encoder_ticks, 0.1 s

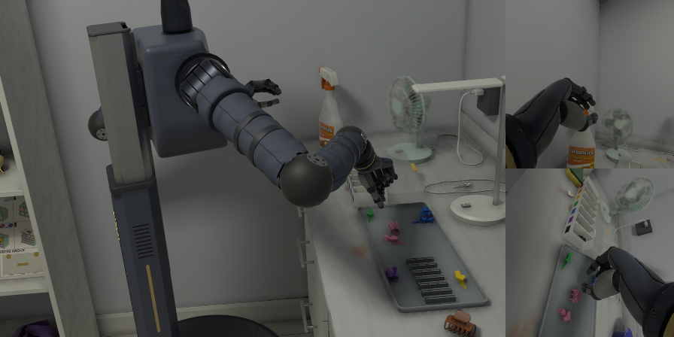R joints 38 68 -62 126 41 -47 3, 459 -231 75, 28 -20 -94, 58 82 0, 9, tips 15 30 124, 15 64 126, 6 44 75, -10 40 66, -22 39 59. L joints -50 20 8 137 24 27 27, 354 242 231, 89 -43 -13, -32 -40 -86, 15, tips 15 -32 124, 21 -62 125, 4 -62 125, -13 -62 121, -28 -64 109. Torso joints 661. Base. Camera -164 -1438 753, 23 89 -39, 96 -28 -8
2483,2825,1342,3482,2518,1515,2081,9,15,30,124,15,64,126,6,44,75,-10,40,66,-22,39,59,1480,2274,2136,3606,2325,2361,2354,15,15,-32,124,21,-62,125,4,-62,125,-13,-62,121,-28,-64,109,661,0,0,2048

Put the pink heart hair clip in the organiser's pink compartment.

2410,2915,1357,3517,2388,1573,2154,8,15,30,124,15,63,126,6,44,75,-10,40,65,-21,38,59,1480,2274,2136,3606,2325,2360,2353,15,15,-32,124,21,-62,125,4,-62,125,-13,-62,121,-28,-64,109,661,0,0,2048
